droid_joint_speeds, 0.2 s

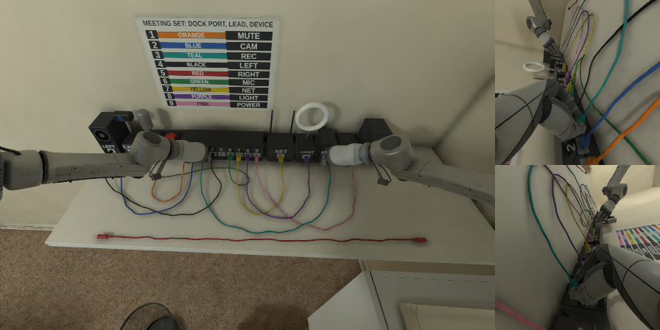R joints 45 65 -71 81 -40 21 55, 697 -301 45, 63 0 -78, 3 100 3, 5, tips 16 36 135, 17 65 136, 7 49 68, -11 47 60. L joints 61 56 -93 85 -21 6 45, 718 167 43, 64 -4 -76, 3 100 -3, 5, tips 16 -36 134, 17 -65 136, 7 -49 67, -11 -47 60. Torso joints 885. Base. Head 0 47. Camera 137 -1 633, 68 0 -73, 0 -100 0

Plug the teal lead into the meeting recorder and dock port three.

[0.01, -0.02, 0.00, -0.04, 0.01, 0.02, -0.01, 1.00, 0.000, 0.000, 0.000, 0.000, 0.000, 0.000, 0.000, 0.000, 0.000, 0.000, 0.000, 0.000, 0.00, -0.02, 0.00, -0.04, 0.01, 0.02, -0.01, 1.00, 0.000, 0.000, 0.000, 0.000, 0.000, 0.000, 0.000, 0.000, 0.000, 0.000, 0.000, 0.000, 0.000, 0.000, 0.000, 0.00, 0.00, 0.00]
